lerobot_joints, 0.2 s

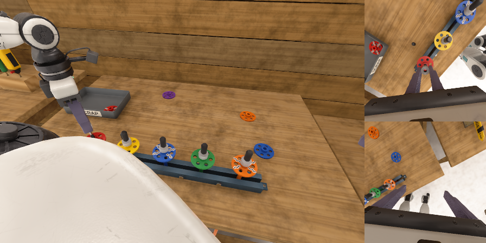R joints 117 15 -98 71 -65 98 -124, 503 -70 293, 0 0 -100, 0 -100 0, 128. L joints 61 138 -69 125 108 -78 162, 149 536 163, 0 0 -100, -13 -99 0, 25. Torso joints 338. Base. Head 49 42. Camera 125 63 514, 49 56 -67, 75 -66 0
{"right_j1.pos": 117.4, "right_j2.pos": 15.3, "right_j3.pos": -97.9, "right_j4.pos": 71.0, "right_j5.pos": -64.9, "right_j6.pos": 98.2, "right_j7.pos": -124.3, "right_grip.pos": 100, "left_j1.pos": 60.9, "left_j2.pos": 138.3, "left_j3.pos": -68.8, "left_j4.pos": 125.3, "left_j5.pos": 108.1, "left_j6.pos": -78.4, "left_j7.pos": 161.8, "left_grip.pos": 20, "t1.pos": 338.0, "forward.pos": 0.0, "left.pos": 0.0, "turn_left.pos": 0.0, "pan.pos": 49.0, "tilt.pos": 42.0}

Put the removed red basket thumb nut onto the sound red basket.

{"right_j1.pos": 117.4, "right_j2.pos": 15.3, "right_j3.pos": -97.9, "right_j4.pos": 71.0, "right_j5.pos": -64.9, "right_j6.pos": 98.2, "right_j7.pos": -124.3, "right_grip.pos": 100, "left_j1.pos": 60.8, "left_j2.pos": 137.7, "left_j3.pos": -72.0, "left_j4.pos": 125.9, "left_j5.pos": 106.0, "left_j6.pos": -75.5, "left_j7.pos": 162.4, "left_grip.pos": 0, "t1.pos": 338.0, "forward.pos": 0.0, "left.pos": 0.0, "turn_left.pos": 0.0, "pan.pos": 48.9, "tilt.pos": 42.0}
